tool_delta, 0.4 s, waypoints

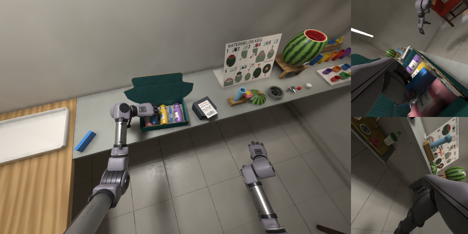R 490 803 133, 49 87 -5, 2 4 100, 96, tips 15 -12 123, 26 105 124, 5 106 125, -16 106 122, -40 102 103. L -138 708 365, 24 90 36, -96 28 -5, 15, tips 15 -32 124, 22 -62 125, 5 -62 125, -12 -61 122, -30 -57 109. Base. Camera 1543, 0 90 44, 100 0 0

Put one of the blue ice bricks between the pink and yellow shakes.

R500500500t500500500r500500500 L505495512478506505485t501485495i499510497m500504498r500503499l500499500 B500500500
